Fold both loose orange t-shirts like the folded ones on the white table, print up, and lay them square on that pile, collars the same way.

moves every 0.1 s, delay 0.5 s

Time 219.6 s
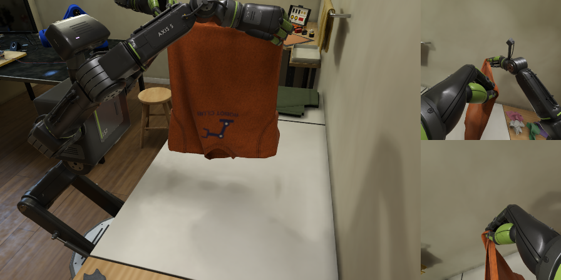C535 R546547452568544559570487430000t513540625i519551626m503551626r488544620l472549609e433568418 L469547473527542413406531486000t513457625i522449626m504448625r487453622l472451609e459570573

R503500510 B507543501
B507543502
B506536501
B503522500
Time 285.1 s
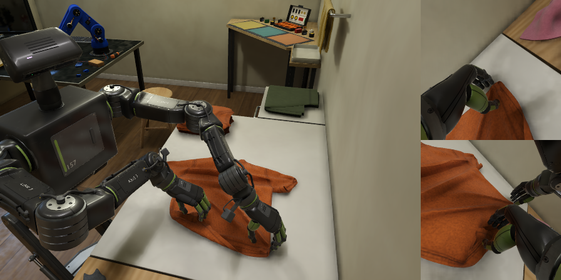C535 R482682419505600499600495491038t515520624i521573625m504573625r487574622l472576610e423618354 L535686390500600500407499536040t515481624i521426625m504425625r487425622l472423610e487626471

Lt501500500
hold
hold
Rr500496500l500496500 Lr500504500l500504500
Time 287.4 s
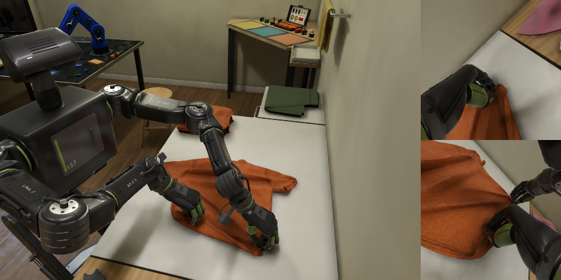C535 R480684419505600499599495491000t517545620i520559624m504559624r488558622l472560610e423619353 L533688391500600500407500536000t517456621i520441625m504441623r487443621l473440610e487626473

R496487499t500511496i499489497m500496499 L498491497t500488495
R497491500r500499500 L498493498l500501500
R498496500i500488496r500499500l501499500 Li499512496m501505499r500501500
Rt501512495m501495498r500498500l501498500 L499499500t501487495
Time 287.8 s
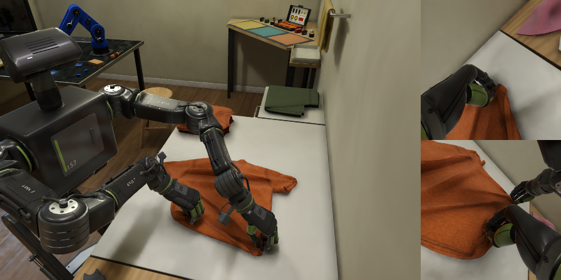C535 R480683419505600500599495491000t517545620i521559625m504558624r488557622l472558610e423619353 L532687391500600500407500536000t517456621i521441625m505441624r487444622l473442610e487626473

Rt501513495 Li500513495l500501500
Lt501486494r500501500
Ri499487495 Li500514495m500505497l500502500
Rm500495498r500499500l500499500 Lr500501500
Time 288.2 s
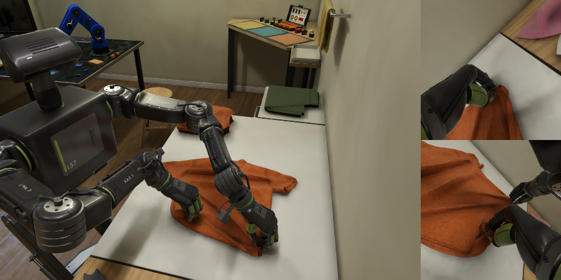C535 R479679419505600500599495491000t517545621i520559625m504558625r488555622l472558610e422616352 L532685390500600500407500536000t517456621i521441625m504442624r487446622l473444609e487625473

hold
Rm500494498 Lm500505498
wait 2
R497496500t501513494i499486495 L499498500t500485494r500501500
R495493499500501501500 L499498500500501499500
R493489497500502501500 L498497499499501498500
R491488496501502502500i500486495e496488497 L498496499499501498500i498514495m500506498
R489487494501503502500e495489496 L499496499499501498500
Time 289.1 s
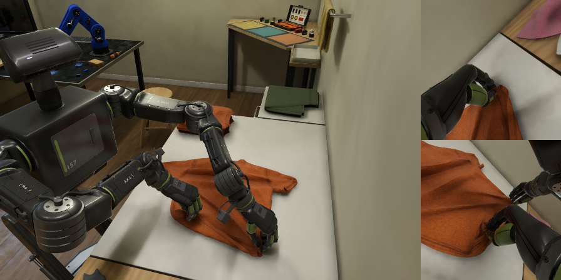C535 R479679419505600499599495491000t517545622i521560626m504557625r488553622l473555610e422616352 L532685390500600500407500536000t517456622i522442626m504443625r487447622l472446609e487625473

R487488493500503502500t501514494 L499497499499502498500
R486491493500503502500r500499500 L498497498499502498500t501484493i499515494m501506497r500501500l500501500
R485494492500503503500 L498497498500501498500
R484497491500503503500l500499500 L498497498500501498500
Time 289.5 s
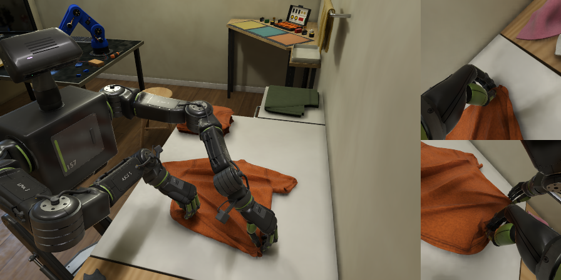C535 R476676418504600500599496490000t517545621i520560626m504557625r488553622l473555610e421615351 L532684390501600499407501537000t517456622i522442626m504443625r487448622l472446609e487625473

R483500490501504503500 L498497497499501498500
R481503490501504503500 L498497497499501498500
R480504489501504503500 L497498496499502498500
R481505488500504504500 L497498495499502498500
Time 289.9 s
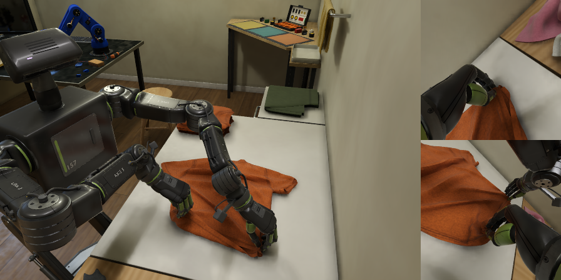C535 R471673415501600500599499485000t517545622i521560626m504557625r488552622l473555610e419611349 L532683389504600498408504539000t517456622i521442626m504444625r487449622l472447609e488625474

R483505487500504504500e490499490 L497498494499501498500
R487505487500504503500 L497498494499501498500
R491505486501503503500i499485495 L496499493499502498500
R492506487501502503500 L496499492499502498500
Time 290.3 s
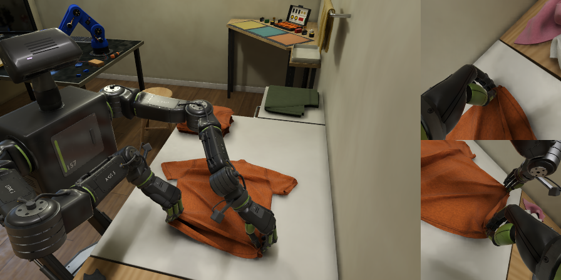C535 R464673411497600501598504480000t517545622i521560626m504557625r488552622l473554610e415611345 L532683388507600497409507540000t517456622i521442626m504444625r487449622l472447609e487625474

R493506487500502502500 L496500491499502498500
R494506487500503501500 L496500490499503498500
R494506487500503501500m500494498 L496501489499503498500
R494507487500502501500 L495501487499502498500
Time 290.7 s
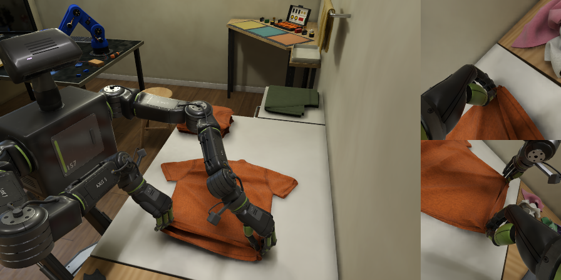C535 R457676405491600503596509474000t517545622i521560626m504557625r488552622l473554610e410611339 L530682385510599495410511543000t517456622i521442626m504444625r487449622l472447609e487625472

R494507487500502502500m500494497 L495502487499502498500e496501487
R495506488500502502500 L495501487499502498500e496501487
R496505490500502501500t501515493e491501493 L496501488499502498500e495502490
R497504493500502500500e494499495 L496501490499502499500
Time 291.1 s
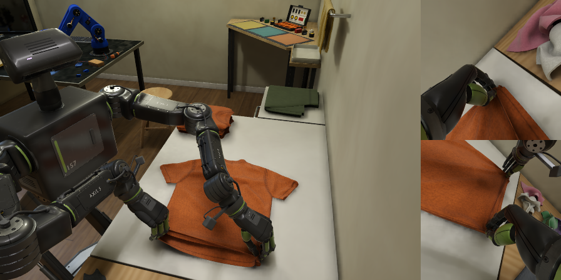C535 R455679400489599504595511470000t517545622i521560626m504557625r488552622l473554610e406613337 L529683381512599494412513546000t517456622i521442626m504444625r487449622l472447609e486626470

R498503495 L497500493499501499500
R498502498500501501500
R499500500 L499499500
hold
